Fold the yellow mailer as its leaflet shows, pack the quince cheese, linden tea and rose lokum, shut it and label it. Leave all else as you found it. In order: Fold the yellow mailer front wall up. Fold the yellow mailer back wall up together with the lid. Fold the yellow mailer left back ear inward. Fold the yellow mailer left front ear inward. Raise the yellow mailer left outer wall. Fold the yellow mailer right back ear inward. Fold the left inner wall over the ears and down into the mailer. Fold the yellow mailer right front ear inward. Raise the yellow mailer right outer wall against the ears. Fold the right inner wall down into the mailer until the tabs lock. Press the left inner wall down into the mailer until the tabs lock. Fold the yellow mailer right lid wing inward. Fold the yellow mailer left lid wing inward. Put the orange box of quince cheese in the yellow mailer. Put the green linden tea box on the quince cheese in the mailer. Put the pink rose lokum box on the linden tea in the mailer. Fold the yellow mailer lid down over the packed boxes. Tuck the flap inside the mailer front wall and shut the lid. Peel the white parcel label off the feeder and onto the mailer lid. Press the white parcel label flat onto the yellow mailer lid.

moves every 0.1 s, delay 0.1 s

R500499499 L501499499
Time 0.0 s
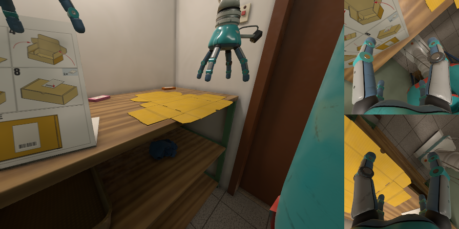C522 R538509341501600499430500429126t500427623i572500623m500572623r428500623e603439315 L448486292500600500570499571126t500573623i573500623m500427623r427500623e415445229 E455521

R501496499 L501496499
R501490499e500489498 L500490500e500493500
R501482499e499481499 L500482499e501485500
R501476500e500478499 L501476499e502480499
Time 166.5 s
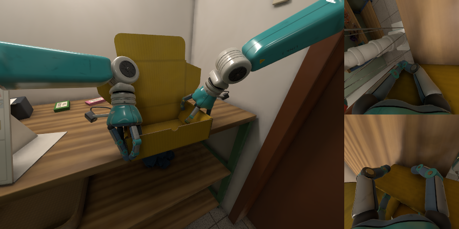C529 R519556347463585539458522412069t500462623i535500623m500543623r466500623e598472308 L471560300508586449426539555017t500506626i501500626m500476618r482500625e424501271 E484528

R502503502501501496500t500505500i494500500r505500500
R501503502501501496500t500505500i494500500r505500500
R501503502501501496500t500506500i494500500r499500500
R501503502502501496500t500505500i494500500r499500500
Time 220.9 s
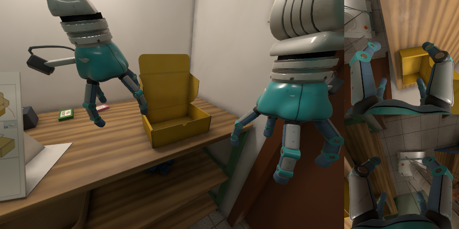C529 R548543286509599492451497413110t500439623i561500623m500561623r438500623e614475299 L469529310505596527408493539110t500562623i562500623m500438623r438500623e402489266 E484528

B500500493
B500500483
B500500471
L502498498 B500499462
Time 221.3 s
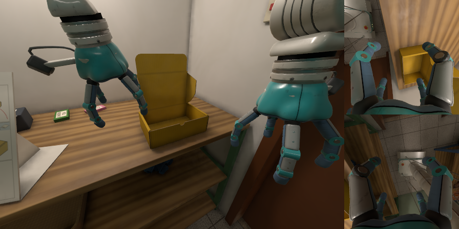C529 R548543286509599492451497413110t500439623i561500623m500561623r438500623e613475300 L469529310505596527408494539110t500562623i562500623m500438623r438500623e402489265 E484528

B500498454
L501499501 B500496446
R501499500 B500495439
B500493434
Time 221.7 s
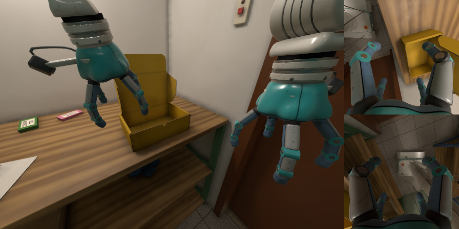C529 R548543286509599492451497413110t500439623i561500623m500561623r438500623e612475302 L470529310505596527408494539110t500562623i562500623m500438623r438500623e402489264 E484528

B500491430
B501488427
B501486423
L501499500 B502484423
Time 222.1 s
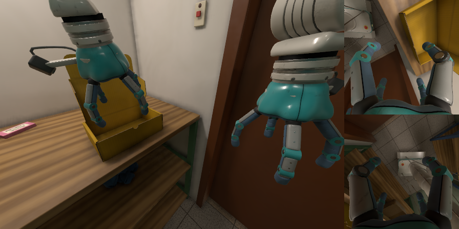C529 R548543286509599492451497413110t500439623i561500623m500562623r438500623e611475302 L470529311505596527408494539110t500562623i562500623m500438623r438500623e401489264 E484528

R500499500 B503481423
B503478427
B503476437
B503473440
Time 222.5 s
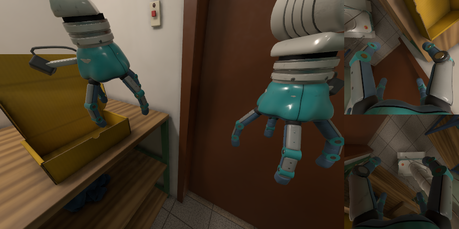C529 R548543286509599492451497413110t500439623i561500623m500561623r438500623e612475301 L470529311504596527408493539110t500562623i562500623m500438623r438500623e401489264 E484528

B503471445
B502468455
R500499501 B501467461
B501465465
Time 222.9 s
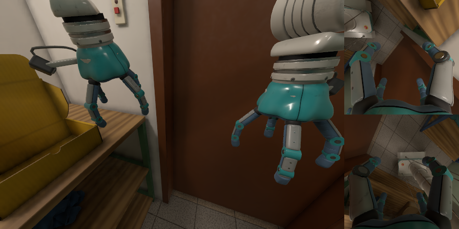C529 R548543286509599492451497413110t500439623i561500623m500561623r438500623e612474300 L470529310505596527408493539110t500562623i562500623m500438623r438500623e402489265 E484528

B500463473
B500462487
B499461490
R500498498
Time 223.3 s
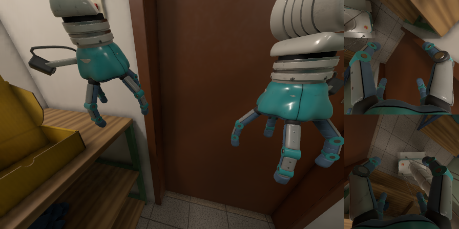C529 R549543286509599492451497413110t500439623i561500623m500561623r438500623e614474298 L470530310505596527408494539110t500562623i562500623m500438623r438500623e403489266 E484528

L500498498
hold
hold
hold
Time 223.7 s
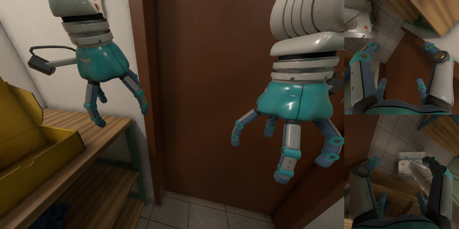C529 R548543286509599492451497413110t500439623i561500623m500561623r438500623e614474298 L470529310505596527408494539110t500562623i562500623m500438623r438500623e403489266 E484528

hold
hold
hold
B500500500
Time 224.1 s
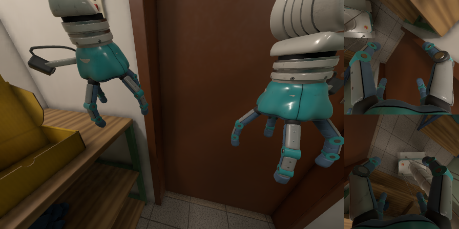C529 R548543286509599492451497413110t500439623i561500623m500562623r438500623e614474299 L470529310505596527408494539110t500562623i562500623m500438623r438500623e403489266 E484528

E512500
E538499
R502499498 L502498499 E571499
E602499
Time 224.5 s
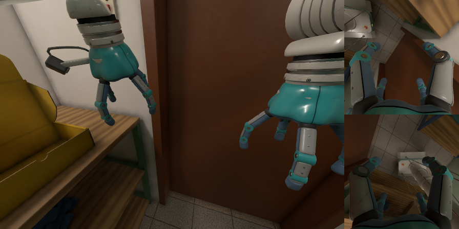C529 R556543279508599490440497420110t500439623i561500623m500562623r438500623e623474282 L482529314508596526414494551110t500562623i562500623m500438623r438500623e409489279 E492528

E626499
E637499
L499500501 E635499
L499499499 E620499
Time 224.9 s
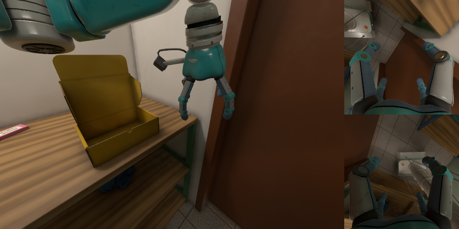C529 R577543240502599487406497465110t500439623i561500623m500561623r438500623e635474208 L533530310521596518455494589110t500562623i562500623m500438623r438500623e453489319 E524527

R498498500 L498498499 E593500
E557500
R500499500
R500499499
